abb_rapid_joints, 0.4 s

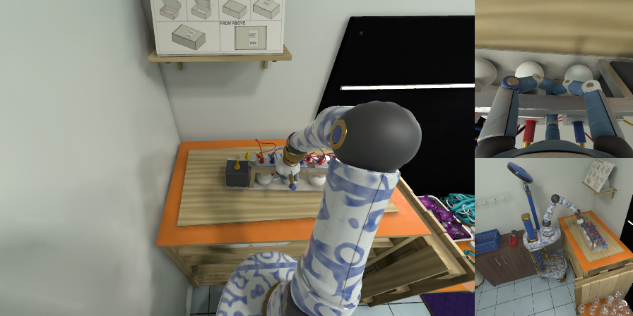R joints 18 21 11 119 -4 27 -65, 507 -65 970, 24 -1 -97, 50 86 12, 1, tips 0 -7 132, -2 6 131, -12 2 139. Torso joints 571. Base. Head -3 46. Camera 22 147 1597, 70 -4 -72, -5 -100 0
MoveAbsJ [18.4,20.6,10.5,118.7,-4.1,27.2,-64.6], vmax, fine, tool0;
g_MoveTo 1.4;
Set_thumb [0.0,-7.3,131.6];
Set_index [-1.6,6.0,131.3];
Set_middle [-12.4,2.1,139.3];
Set_torso [571.2];
Set_base [0.0,0.0,0.0];
Set_head [-3.0,45.8];

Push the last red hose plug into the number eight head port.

MoveAbsJ [19.5,18.8,10.9,122.0,-3.7,25.2,-65.6], vmax, fine, tool0;
g_MoveTo 0.0;
Set_thumb [0.0,-4.9,129.8];
Set_index [-5.4,2.9,128.3];
Set_middle [4.0,-2.1,127.6];
Set_head [-3.0,45.9];
